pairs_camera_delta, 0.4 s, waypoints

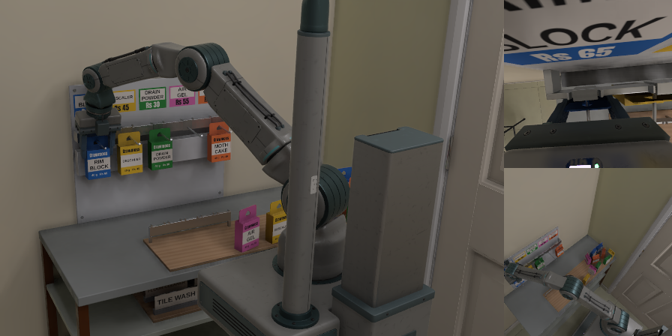R -422 -45 1785, -16 83 54, 87 -14 47, 63. Base. Camera 818, 3 -94 -34

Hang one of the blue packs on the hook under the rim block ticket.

position x=-2 y=+0 z=+2 rotation rx=+0.1 ry=+0.0 rz=+0.1 grip=-2
